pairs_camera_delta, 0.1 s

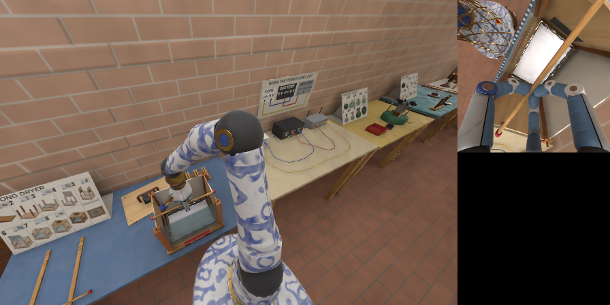R -199 234 699, -1 73 68, -50 -59 63, 4, tips 0 -14 132, 6 5 133, -7 4 133. Base. Camera 1616, 0 -74 -67

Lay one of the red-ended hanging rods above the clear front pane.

position x=+0 y=+3 z=+3 grip=-4 thumb thumb_x=+0 thumb_y=+4 thumb_z=-3 index index_x=-7 index_y=-5 index_z=-6 middle middle_x=+8 middle_y=-2 middle_z=-6 | base forward=+0 left=+0 turn_left=+0.0
